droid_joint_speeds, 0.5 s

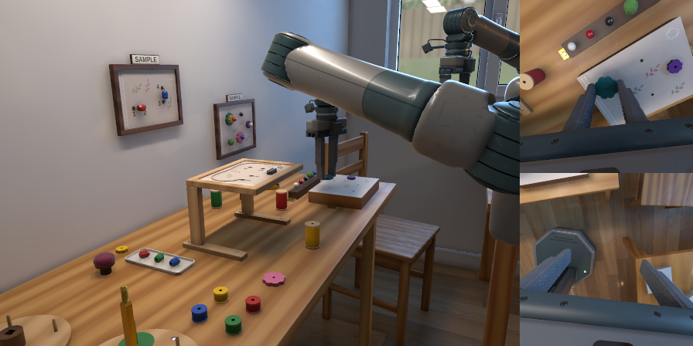R joints 129 68 -89 131 -54 107 -111, 363 -342 246, 0 0 -100, 0 -100 0, 128. L joints 110 4 -108 82 112 -78 66, 611 -65 81, -1 1 -100, -10 -100 -1, 40. Torso joints 554. Base. Camera -62 858 380, 70 -67 -25, -70 -72 -3

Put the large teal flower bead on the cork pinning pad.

[0.00, 0.00, 0.00, 0.00, 0.00, 0.00, 0.00, 0.00, -0.02, -0.01, 0.00, 0.01, -0.02, 0.02, 0.00, 0.77, 0.000, 0.000, 0.000, 0.000]
